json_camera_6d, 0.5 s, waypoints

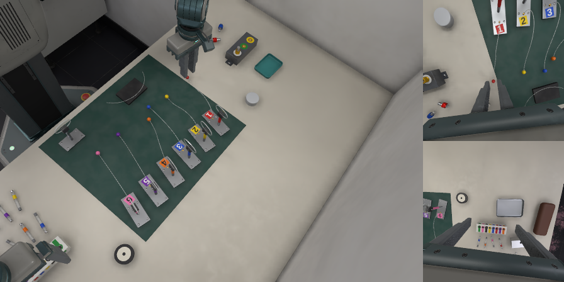R -349 282 629, -9 42 90, -69 62 -36, 128. L -75 -223 1013, -11 42 90, -73 58 -36, 21. Camera 869, 9 -42 -90
{"right": {"position": [-0.349, 0.282, 0.629], "rotation": [0.716, 0.659, -0.231, -0.691, 0.625, -0.363], "gripper": 0.128}, "left": {"position": [-0.075, -0.223, 1.013], "rotation": [0.674, 0.696, -0.248, -0.731, 0.580, -0.360], "gripper": 0.021}}

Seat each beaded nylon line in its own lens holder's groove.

{"right": {"position": [-0.350, 0.282, 0.629], "rotation": [0.716, 0.658, -0.232, -0.691, 0.625, -0.363], "gripper": 0.128}, "left": {"position": [-0.077, -0.219, 1.024], "rotation": [0.771, 0.605, -0.196, -0.628, 0.676, -0.386], "gripper": 0.021}}
